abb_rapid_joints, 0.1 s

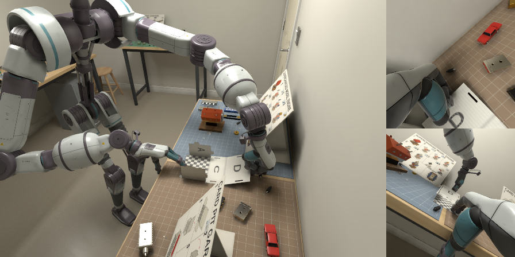R joints 16 40 -36 125 -12 -44 48, 558 -108 -13, 43 13 -89, 86 25 45, 119, tips 21 -14 152, 30 124 155, 6 130 155. L joints 97 11 -97 50 77 -67 51, 876 0 29, -41 -5 -91, -90 -12 41, 0, tips 30 -54 100, 26 -59 153, 8 -54 93. Torso joints 511. Base. Camera 1037 -635 702, -45 68 -58, 85 53 -4
T_ROB_R: MoveAbsJ [16.2,39.7,-35.9,125.0,-12.3,-44.4,48.1], vmax, fine, tool0;
T_ROB_R: g_MoveTo 119.0;
T_ROB_R: Set_thumb [21.5,-13.8,151.8];
T_ROB_R: Set_index [29.6,124.0,155.0];
T_ROB_R: Set_middle [5.8,130.2,154.6];
T_ROB_L: MoveAbsJ [96.6,10.9,-97.4,49.9,76.9,-66.7,50.8], vmax, fine, tool0;
T_ROB_L: g_MoveTo 0.0;
T_ROB_L: Set_thumb [29.6,-53.6,100.1];
T_ROB_L: Set_index [25.9,-59.0,153.4];
T_ROB_L: Set_middle [8.1,-54.5,93.1];
Set_torso [510.8];
Set_base [0.0,0.0,0.0];

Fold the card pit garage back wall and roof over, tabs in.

T_ROB_R: MoveAbsJ [17.3,39.9,-36.8,124.5,-10.6,-46.0,47.3], vmax, fine, tool0;
T_ROB_R: g_MoveTo 105.4;
T_ROB_R: Set_thumb [21.2,-13.5,151.9];
T_ROB_R: Set_index [30.4,111.8,157.9];
T_ROB_L: MoveAbsJ [98.9,13.2,-96.6,56.3,76.4,-70.5,56.2], vmax, fine, tool0;
T_ROB_L: Set_thumb [30.1,-54.4,100.6];
T_ROB_L: Set_index [25.4,-59.8,153.4];
T_ROB_L: Set_middle [8.1,-54.3,93.3];
Set_base [-0.2,0.0,0.0];
